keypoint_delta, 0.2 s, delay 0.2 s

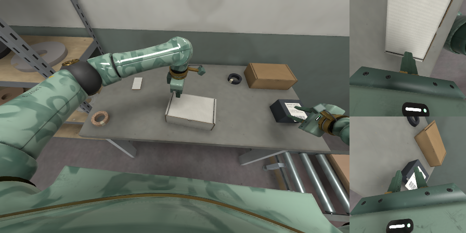R 529 437 282, 3 65 76, 42 -69 58, 33. L 16 423 374, 1 100 4, -19 4 -98, 0. Base. Head 6 59. Camera 584, 0 86 51, 100 0 0

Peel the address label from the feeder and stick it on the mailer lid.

R576539437520466536485446524 L484497511500500499500500499 B500500500 E501499
